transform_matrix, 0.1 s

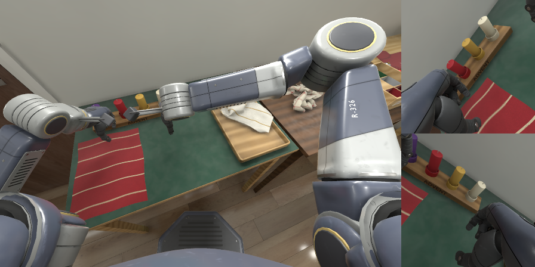R 441 117 129, -2 7 -100, 95 31 0, 26, tips 15 18 124, 15 75 125, 6 44 74, -10 40 66, -21 39 60. L 412 318 129, -1 7 -100, -100 -3 0, 26, tips 15 -18 125, 15 -75 126, 7 -44 74, -10 -40 66, -21 -39 59. Base. Head 0 55. Camera 106 4 557, 57 0 -82, 0 -100 0
right matrix: -0.308 0.951 -0.018 0.441 0.949 0.309 0.071 0.117 0.073 0.005 -0.997 0.129; gripper: 0.026; thumb: 0.015 0.018 0.124; index: 0.015 0.075 0.125; middle: 0.006 0.044 0.074; ring: -0.010 0.040 0.066; little: -0.021 0.039 0.060
left matrix: 0.029 -1.000 -0.006 0.412 -0.997 -0.030 0.074 0.318 -0.074 0.004 -0.997 0.129; gripper: 0.026; thumb: 0.015 -0.018 0.125; index: 0.015 -0.075 0.126; middle: 0.007 -0.044 0.074; ring: -0.010 -0.040 0.066; little: -0.021 -0.039 0.059
base: 0.000 0.000 0.000
head: 0.000 0.959

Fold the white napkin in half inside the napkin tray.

right matrix: -0.308 0.951 -0.018 0.441 0.949 0.308 0.073 0.116 0.075 0.005 -0.997 0.129; thumb: 0.015 0.019 0.124
left matrix: 0.028 -1.000 -0.006 0.412 -0.997 -0.029 0.076 0.317 -0.076 0.004 -0.997 0.129; gripper: 0.027; middle: 0.007 -0.044 0.075; little: -0.021 -0.040 0.059
base: -0.031 0.034 0.097
